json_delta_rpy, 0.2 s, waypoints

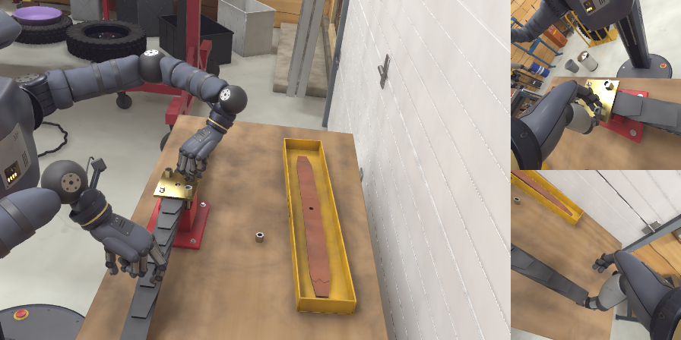R 494 -287 199, 0 0 -100, 100 0 0, 61, tips 15 9 125, 24 85 126, 6 85 126, -10 40 66, -22 39 60. L 519 147 144, 0 -1 -100, 70 71 0, 12, tips 7 -36 122, 23 -63 125, 6 -62 124, -10 -41 61, -22 -40 54. Base. Camera 731 -982 892, -4 85 -53, 99 10 8

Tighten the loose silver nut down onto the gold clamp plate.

{"right": {"position": {"x": -1.7, "y": 0.7, "z": 0.8}, "rotation": {"roll": -0.1, "pitch": -0.1, "yaw": 0.0}, "thumb": {"thumb_x": 0.1, "thumb_y": 0.2, "thumb_z": 0.0}, "index": {"index_x": -0.2, "index_y": -0.5, "index_z": 0.0}, "middle": {"middle_x": 0.0, "middle_y": -0.2, "middle_z": 0.0}, "little": {"little_x": 0.7, "little_y": 0.1, "little_z": -0.6}}, "left": {"position": {"x": -2.1, "y": 3.6, "z": -0.9}, "rotation": {"roll": 0.2, "pitch": 0.1, "yaw": 0.1}, "grip": 0.38, "thumb": {"thumb_x": 12.0, "thumb_y": 18.0, "thumb_z": 2.0}, "index": {"index_x": 0.1, "index_y": -8.0, "index_z": 0.2}, "middle": {"middle_x": 0.5, "middle_y": -9.0, "middle_z": 0.5}, "ring": {"ring_x": 0.0, "ring_y": 0.0, "ring_z": 2.0}, "little": {"little_x": 0.5, "little_y": 1.1, "little_z": 5.0}}, "base": {"forward": -0.1, "left": 0.0, "turn_left": 0.1}}
